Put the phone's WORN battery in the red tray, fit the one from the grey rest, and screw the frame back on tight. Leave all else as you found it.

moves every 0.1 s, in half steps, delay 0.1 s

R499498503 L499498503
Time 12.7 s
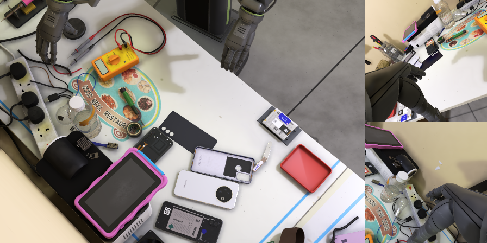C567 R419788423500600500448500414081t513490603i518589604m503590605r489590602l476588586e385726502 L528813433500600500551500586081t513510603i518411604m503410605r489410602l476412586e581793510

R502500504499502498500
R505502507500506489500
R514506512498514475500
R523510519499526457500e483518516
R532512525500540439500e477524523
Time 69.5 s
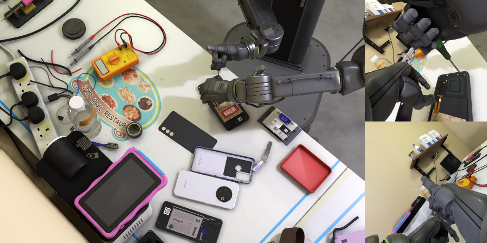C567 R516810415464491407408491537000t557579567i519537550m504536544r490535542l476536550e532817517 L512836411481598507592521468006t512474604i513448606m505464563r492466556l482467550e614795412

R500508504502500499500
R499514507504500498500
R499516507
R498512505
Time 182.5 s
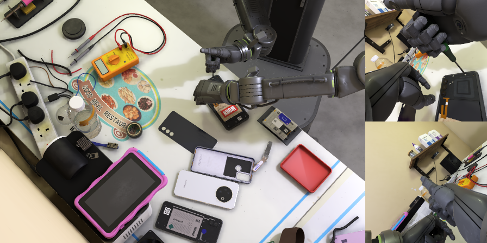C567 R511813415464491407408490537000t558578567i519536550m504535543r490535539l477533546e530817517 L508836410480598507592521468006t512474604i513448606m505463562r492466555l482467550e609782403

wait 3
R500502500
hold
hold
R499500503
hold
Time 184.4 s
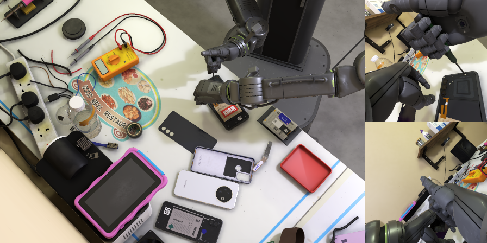C567 R515813414492491401401489509000t558578567i519536550m504535543r490535539l476532546e517816524 L508836410480598507592521468006t512474604i513448606m505463562r492466555l482467550e609782403

R516504508500452500500
R516504508498452501500
R515502511498450501500
R515502511497450499500
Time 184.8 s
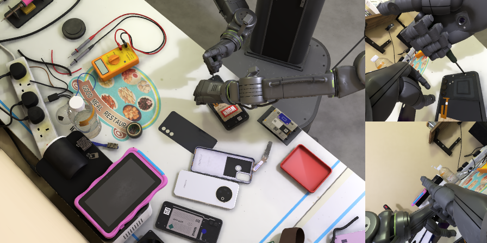C567 R519813415520491402402489481000t558578567i519536550m504535543r490535539l476532546e503813528 L508836410480598507592521468006t512474604i513448606m505463562r492466555l482467550e609782403

R514504512499450498500
R514504512500450500500
R514504514500452500500
R512504514500452500500
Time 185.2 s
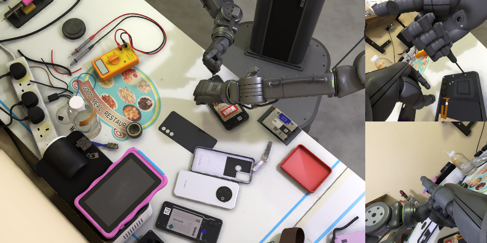C567 R522813417546491412412489454000t558578567i519536550m504535543r490535539l476532546e489807529 L508836410480598507592521468006t512474604i513448606m505463562r492466555l482467550e609782403

R511504515500452500500
R511504515500450500500
R510504518500450500500
R510504518500450500500
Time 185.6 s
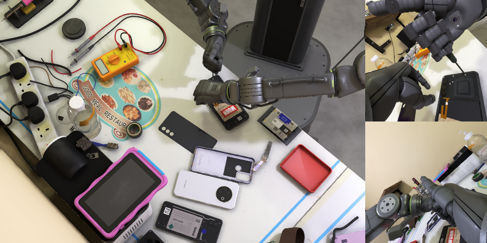C567 R525813420569491428428489431000t558578567i519536550m504535543r490535539l476532546e475800526 L508836410480598507592521468006t512474604i513448606m505463562r492466555l482467550e609782403

R508504518500452500500
R505504517500452500500
R505504517500452500500
R503504518500450500500
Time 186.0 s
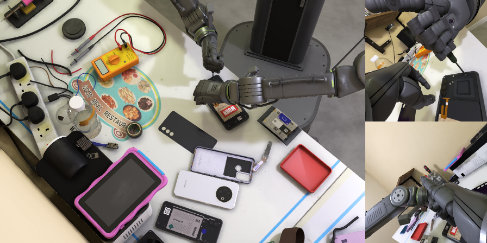C567 R527813423586491451450489414000t558578567i519536550m504535543r490535539l476532546e463791519 L508836410480598507592521468006t512474604i513448606m505463562r492466555l482467550e609782403

R501504519500450500500
R500504520502450499500
R500504520502452499500
R500504520500450500500
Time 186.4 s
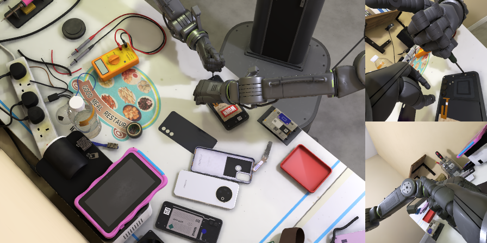C567 R528813427597491477476489404000t558578567i519536550m504535543r490535539l476532546e455783510 L508836410481598507593521468006t512474604i513448606m505463562r492466555l482467550e609782403

R497504519500450500500
R497504519500450500500
R494504518503452501500
R494504518501452502500
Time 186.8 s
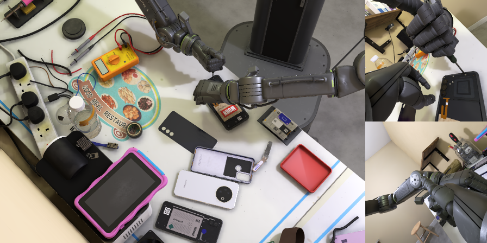C567 R527813430599491505504489401000t558578567i519536550m504535543r490535539l476532546e452779502 L508836410481598507593521468006t512474604i513448606m505463562r492466555l482467550e609782403

R494504518501452502500
R494504516500456500500
R492504512502462499500
R495504509503476501500
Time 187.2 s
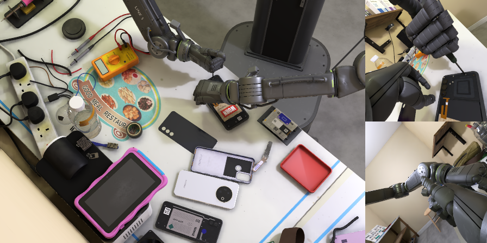C567 R526813434595491530529489405000t558578567i519536550m504535543r490535539l476532546e452777494 L508836410481598507592521468006t512474604i513448606m505463562r492466555l482467550e609782403

hold
hold
hold
hold
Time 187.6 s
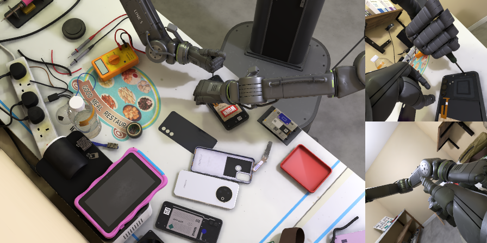C567 R526813434593492535534489407000t558578567i519536550m504535543r490535540l476532546e452777493 L508836410480598507592521468006t512474604i513448606m505463562r492466555l482467550e609782403

R500500500502500499500
R501494502
R501490502
R501488502
R503490501500500500500
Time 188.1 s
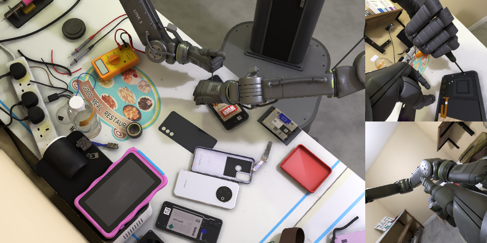C567 R526813434593491535534489407000t558578567i519536550m504535543r490535539l476532545e451776493 L508837410481598507593521468006t512474604i513448606m505463562r492466555l482467550e609782403

hold
hold
hold
hold
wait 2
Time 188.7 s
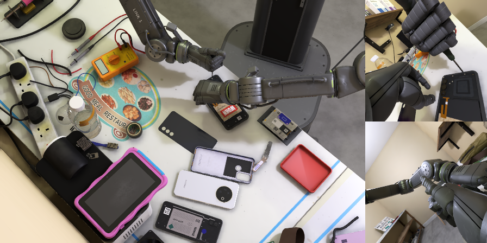C567 R526812434593491535534489407000t558578567i519536550m504535543r490535539l476532545e451776493 L508836410481598507593521468006t512474604i513448606m505463562r492466555l482467550e609782403

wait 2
R510496487500544500500
R514494470497586499500
R511496463500616500500
R503500462502626499500e552574624
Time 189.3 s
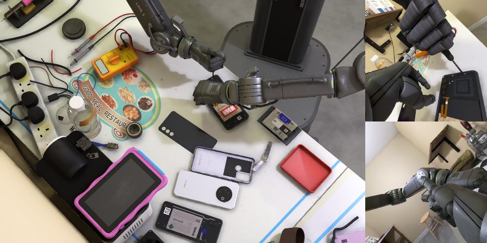C567 R527811429599490497496487401000t558578567i519536550m504535543r490535539l476532545e453779504 L508837410481598507592521468006t512474604i513448606m505463562r492466555l482467550e609782403

R496502460504628500500e594604630
R488504462504628500500
R476506464504630500500
R466508471506632500500e720626579
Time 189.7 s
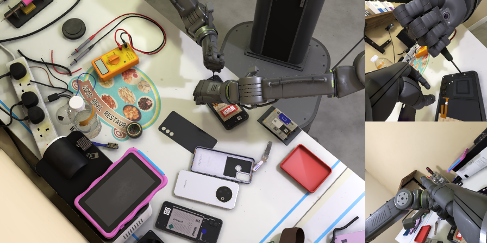C567 R525810419572489431430487429000t558578567i519536550m504535543r490535539l476532545e473799524 L508836410481598507593521468006t512474604i513448606m505463562r492466555l482467550e609782403

R458510477506634498500e734606536
R456508484506634498500e734584489
R455508491504634498500e726562449
R459508495504626498500e700542418
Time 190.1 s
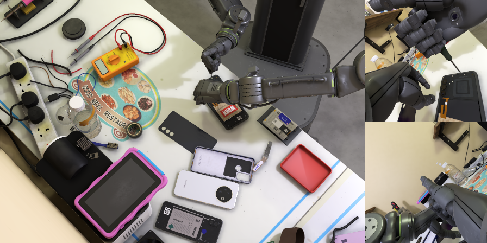C567 R515811415503490401401489499000t558578567i519536550m504535543r490535539l476532545e511815526 L508836410481598507592521468006t512474604i513448606m505463562r492466555l482467550e609782403

R472506501503590497500
R488504503501548497500
R497502503
R499504503
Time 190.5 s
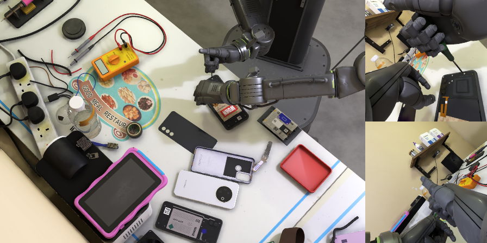C567 R510813415464491407407489536000t558578567i519536550m504535543r490535539l476532545e528817517 L508836410480598507592521468006t512474604i513448606m505463562r492466555l482467550e609782403

hold
R501504502
hold
hold
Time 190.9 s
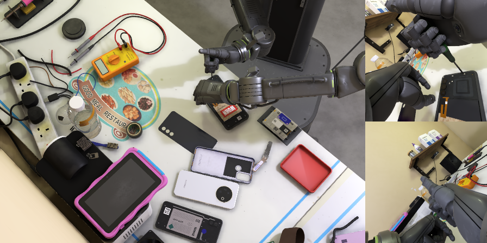C567 R510813415464491407408489537000t558578567i519536550m504535543r490535539l476532545e528817517 L508836410480598507592521468006t512474604i513448606m505463562r492466555l482467550e609782403

hold
R501498502
R501494502
R501492502
hold
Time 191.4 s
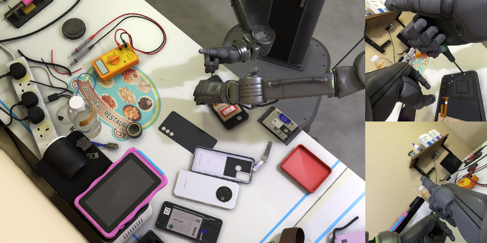C567 R510813415464491407408489537000t558578567i519536550m504535543r490535539l476532545e528817517 L508837410480598507592521468006t512474604i513448606m505463562r492466555l482467550e609782403

hold
R502496504
R502498504
R502500504
R501504502
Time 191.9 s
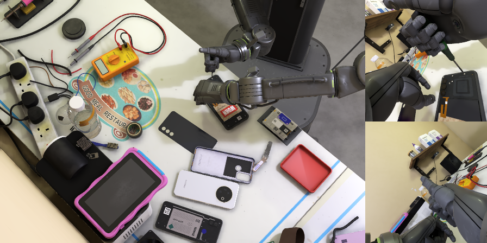C567 R510812415464491407408489537000t558578567i519536550m504535543r490535539l476532545e528817517 L508836410480598507592521468006t512474604i513448606m505463562r492466555l482467550e609782403

hold
R501504502
R501504502
hold
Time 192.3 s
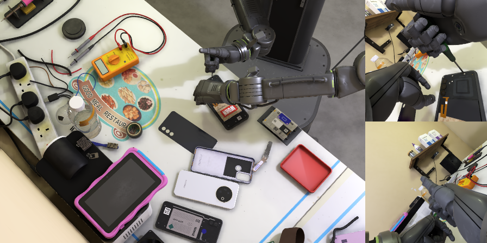C567 R510813415464491407408489537000t558578567i519536550m504535543r490535539l476532545e528817517 L508836410480598507592521468006t512474604i513448606m505463562r492466555l482467550e609782403

hold
R501502502
R501504502
R501506502
R501508502e508498503
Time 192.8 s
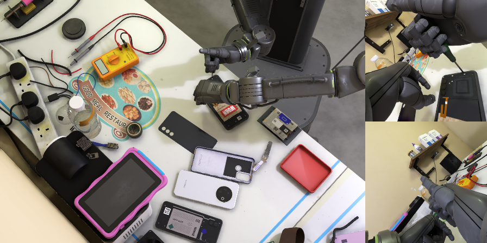C567 R510813415464491407408489537000t558578567i519536550m504535543r490535539l476532545e528817517 L508836410480598507592521468006t512474604i513448606m505463562r492466555l482467550e609782403

R505508502498492501500e500498511
R507506501498482501500
R512506502498470501500
R514506503497460499500
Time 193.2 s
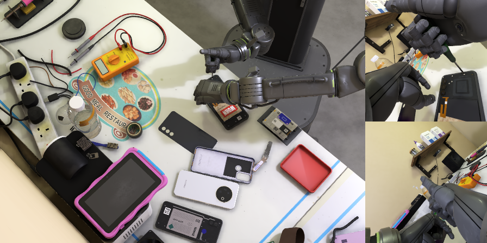C567 R512813415472492404405489529000t558578567i519536550m504535543r490535539l476532545e527817520 L508836410480598507592521468006t512474604i513448606m505463562r492466555l482467550e609782403

R517506504497452499500e439490545
R520506507497444499500e424486545
R523506508497434499500
R526506511497426499500
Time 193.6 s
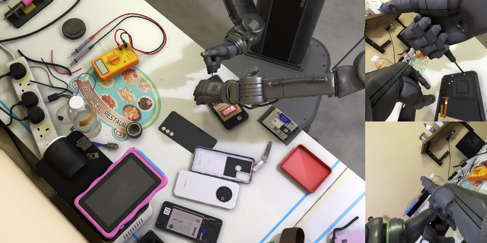C567 R516813415503492400401489498000t558578567i519536550m504535543r490535539l476532545e515815528 L508836410480598507592521468006t512474604i513448606m505463562r492466555l482467550e609782403

R526506515497422499500
R527506517497418499500
R526506520497416499500
R523506523499416498500
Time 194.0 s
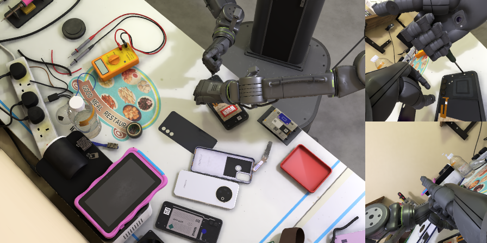C567 R522813417548491413412488453000t558578567i519536550m504535543r490535539l476532545e491808531 L508836410480598507592521468006t512474604i513448606m505463562r492466555l482467550e609782403

R519506525499418498500
R516506523499420498500
R512506523499426498500
R507506523501434497500
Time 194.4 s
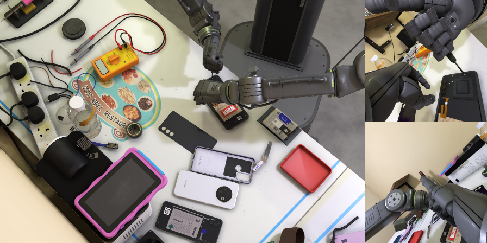C567 R526813422582491443443488419000t558578567i519536550m504535543r490535539l476532545e467795522 L508836410481598507593521468006t512474604i513448606m505463562r492466555l482467550e609782403

R505506522501442497500
R504506520501448497500
R503506518499450498500
R501508519501452497500
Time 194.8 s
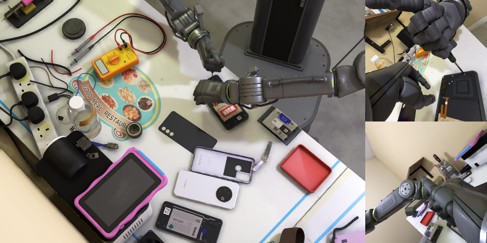C567 R527813426596492472471489405000t558578567i519536550m504535543r490535539l476532545e457785512 L508836410481598507593521468006t512474604i513448606m505463562r492466555l482467550e609782403

R500506520501452497500
R499506518501452497500
R499506518501452497500
R496506517501452497500
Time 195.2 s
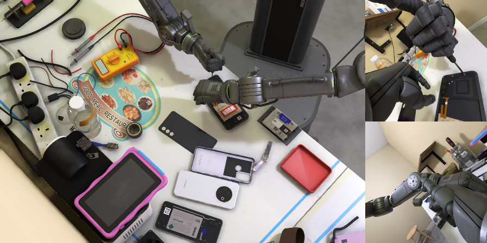C567 R527813429600492499498489401000t558578567i519536550m504535543r490535539l476532545e453780504 L508836410481598507593521468006t512474604i513448606m505463562r492466555l482467550e609782403

R496508517501452497500
R494508518501452497500
R494508516502456499500
R494506511502464499500
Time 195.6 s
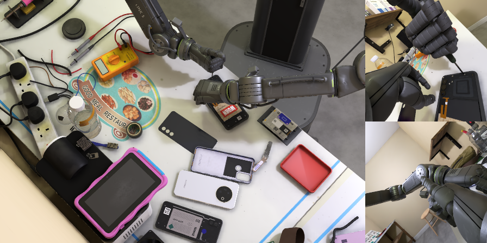C567 R527813433596492525525489404000t558578567i519536550m504535543r490535539l476532545e452778496 L508836410480598507592521468006t512474604i513448606m505463562r492466555l482467550e609782403

R497504508501476497500
R500498504
R502494504
R501492502
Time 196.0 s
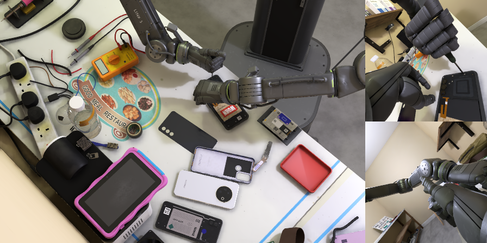C567 R526813434593492535534489407000t558578567i519536550m504535543r490535539l476532545e452777493 L508837410481598507593521468006t512474604i513448606m505463562r492466555l482467550e609782403

R503492501
R503494501502500499500
hold
hold
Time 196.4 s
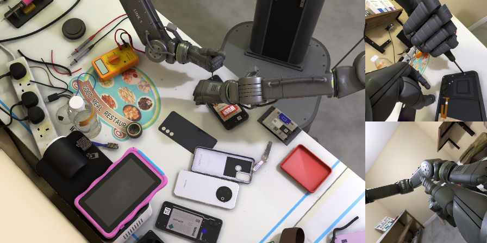C567 R526812434593491535534489407000t558578567i519536550m504535543r490535539l476532545e452777493 L508836410481598507592521468006t512474604i513448606m505463562r492466555l482467550e609782403

hold
R507496486499544498500
R512494471499586498500
R511494463500616500500
R506498463503626501500
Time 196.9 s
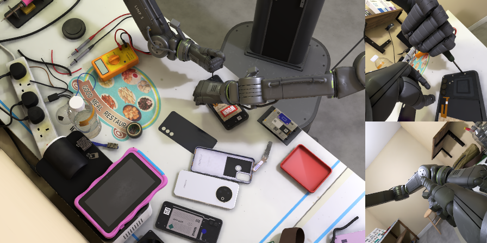C567 R527811430599489506505488401000t558578567i519536550m504535543r490535539l476532545e453780504 L508837410481598507592521468006t512474604i513448606m505463562r492466555l482467550e609782403

R497502462504628500500e598604635
R489504463504628500500
R475504467504630500500
R466506471504632500500e730624583
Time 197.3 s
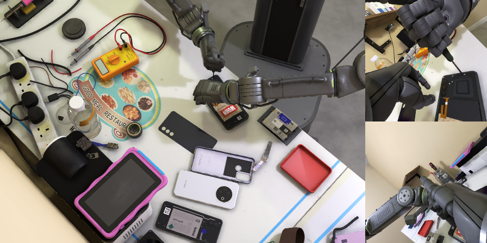C567 R526811420578488438437488423000t558578567i519536550m504535543r490535539l476532545e474800526 L508836410481598507593521468006t512474604i513448606m505463562r492466555l482467550e609782403

R458506478506634500500e743602537
R456508484506634498500e735580486
R455506491506634498500e716558442
R459506495503626497500e689538412
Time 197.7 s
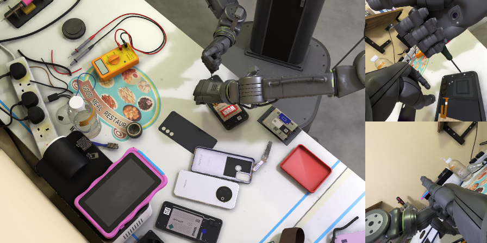C567 R516811415512490401401489489000t558578567i519536550m504535543r490535539l476532545e513815527 L508836410481598507592521468006t512474604i513448606m505463562r492466555l482467550e609782403

R472504501501590497500
R488504503
R497502503
R499502503
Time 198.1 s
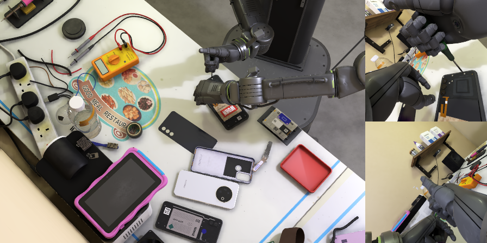C567 R511813415465491407407490536000t558578567i519536550m504535543r490535539l476532545e528817518 L508836410480598507592521468006t512474604i513448606m505463562r492466555l482467550e609782403

R499504503
hold
hold
R501502502
